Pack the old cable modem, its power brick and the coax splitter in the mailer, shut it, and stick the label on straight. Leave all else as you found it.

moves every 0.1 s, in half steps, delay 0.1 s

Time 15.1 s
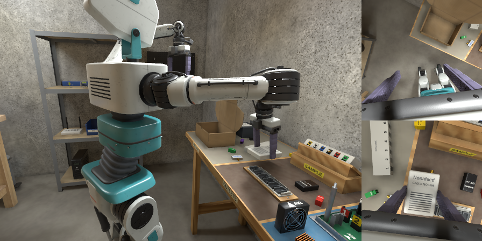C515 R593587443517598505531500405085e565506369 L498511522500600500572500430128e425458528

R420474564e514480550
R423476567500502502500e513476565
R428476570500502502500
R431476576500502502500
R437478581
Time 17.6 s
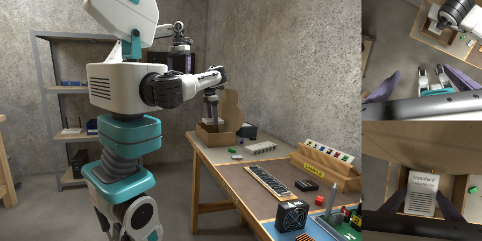C515 R555578533517598504523500403085e540506456 L498511522500600500572500430128e425458528

R500570500
R500570500
R500564498
R498554499
R500542500
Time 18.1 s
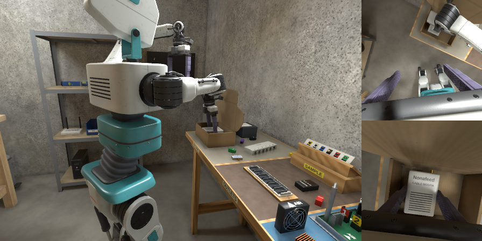C515 R555597533517598504523500403085e540516457 L498511522500600500572500430128e425458528

R500530500
R500516500
hold
hold
hold
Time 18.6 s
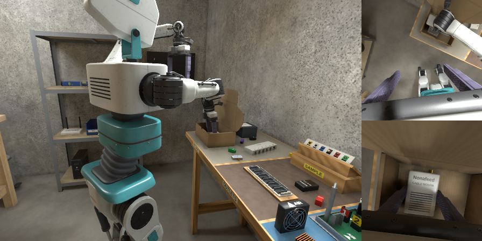C515 R555603533517598504523500403085e539519457 L498511522500600500572500430128e425458528

hold
R500500500500500500513
hold
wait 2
R500496500
R500472500
